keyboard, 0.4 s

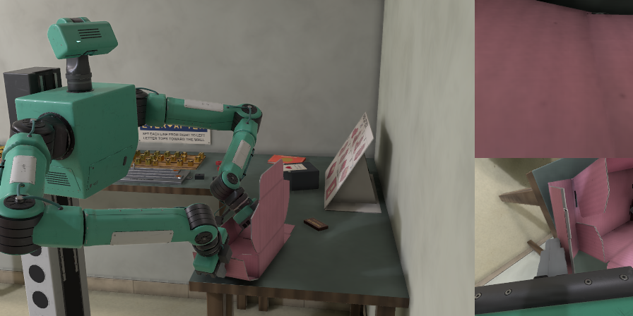R -49 658 1204, 20 84 50, 31 -54 78, 0. L 92 696 1480, 66 70 -27, 37 1 93, 3. Base. Camera 714, 0 29 96, 100 1 0

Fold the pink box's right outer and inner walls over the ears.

R> d10 r26 w27 k14 j5 z48 L> x3
